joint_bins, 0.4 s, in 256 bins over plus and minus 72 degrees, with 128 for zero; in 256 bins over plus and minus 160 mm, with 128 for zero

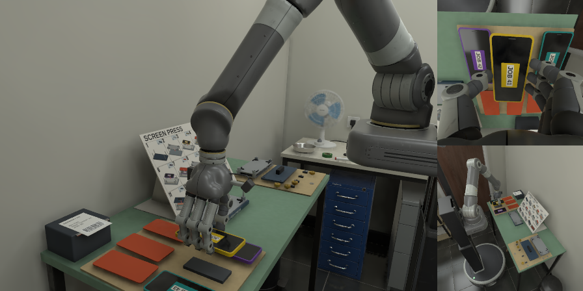R joints -63 45 -20 107 19 36 -72, 418 387 99, 1 2 -100, 5 100 2, 70, tips 0 -48 176, 30 46 178, 0 45 178, -30 45 178. Torso joints 875. Base. Camera 89 968 481, 46 -85 -24, -88 -48 2

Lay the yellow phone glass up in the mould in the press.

134 122 118 137 135 129 145 93 128 128 128 128 128 128 128 128 128 128 128 128 128 128 128 128
